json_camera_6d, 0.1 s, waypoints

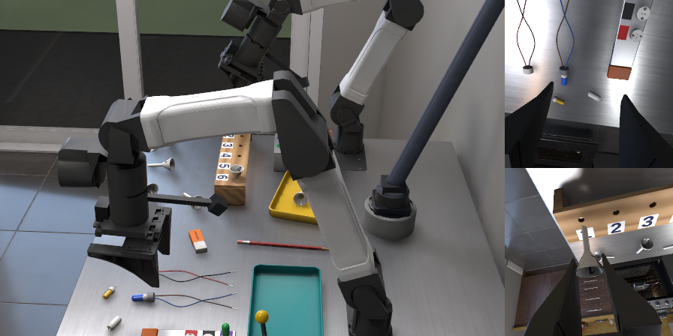R -19 -149 1659, -50 73 46, -4 51 -86, 29. L -144 151 1158, -4 83 55, -11 54 -83, 75. Camera 851, 1 -85 -52
{"right": {"position": [-0.019, -0.149, 1.659], "rotation": [0.866, 0.448, 0.221, -0.045, 0.510, -0.859], "gripper": 0.029}, "left": {"position": [-0.144, 0.151, 1.158], "rotation": [0.993, 0.093, -0.072, -0.111, 0.545, -0.831], "gripper": 0.075}}

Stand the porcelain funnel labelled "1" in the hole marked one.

{"right": {"position": [-0.017, -0.143, 1.663], "rotation": [0.864, 0.450, 0.228, -0.046, 0.520, -0.853], "gripper": 0.026}, "left": {"position": [-0.144, 0.151, 1.158], "rotation": [0.993, 0.093, -0.072, -0.111, 0.545, -0.831], "gripper": 0.075}}
